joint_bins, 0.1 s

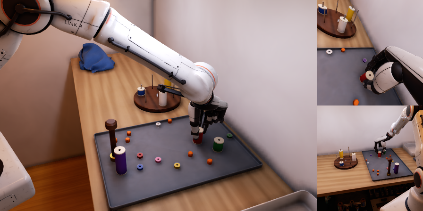R joints 32 40 85 34 46 -95, 704 -259 56, 0 0 -100, 95 33 0, 25, tips 22 43 177, 33 90 178, 9 89 178, -14 58 84, -30 58 76. Torso joints 521. Base. Camera 112 -676 603, 58 62 -53, 73 -68 1

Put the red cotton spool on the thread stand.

127 124 127 123 132 133 19 128 128 128 128 128 128 128 128 128 128 128 127 128 128 128 128 128 128 128
